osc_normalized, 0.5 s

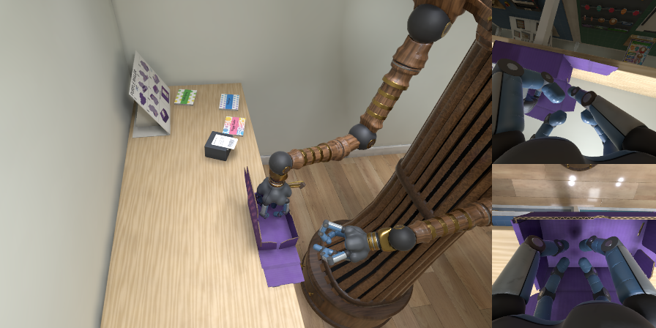R 582 -34 52, 2 0 -100, 69 72 1, 34, tips 0 -27 179, 27 0 179, 0 27 178, -26 0 179. L 454 174 87, 83 -26 -50, -28 58 -77, 9, tips 0 -4 177, 32 0 133, 0 -32 134, -32 0 136. Base. Camera 846 663 1107, -14 -67 -73, -99 16 5

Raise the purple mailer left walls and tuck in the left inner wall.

[-0.003, 0.003, -0.128, 0.000, 0.000, 0.000, 0.65, 0.000, 0.000, 0.000, 0.000, 0.000, 0.000, 0.000, 0.000, 0.000, 0.000, 0.000, 0.000, 0.006, -0.003, -0.314, 0.027, 0.054, -0.002, 0.85, 0.000, 0.000, 0.000, 0.004, 0.000, -0.007, 0.001, -0.005, -0.022, -0.009, -0.001, -0.026, 0.000, 0.000, 0.000]
